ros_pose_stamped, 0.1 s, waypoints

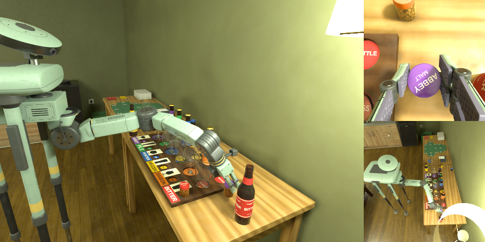R 869 -339 84, 52 8 -85, 15 -99 0, 40. Base. Camera 446 -971 602, 29 90 -33, 95 -30 2
pose: {position: {x: 0.8694, y: -0.3391, z: 0.0841}, orientation: {x: -0.959, y: -0.072, z: -0.274, w: 0.021}}
gripper: {position: 0.0395}
base: {forward: 0.0000, left: 0.0000, turn_left: 0.000}

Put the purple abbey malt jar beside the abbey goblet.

pose: {position: {x: 0.8696, y: -0.3390, z: 0.0834}, orientation: {x: -0.959, y: -0.069, z: -0.275, w: 0.019}}
gripper: {position: 0.0287}
base: {forward: -0.0004, left: -0.0001, turn_left: 0.000}
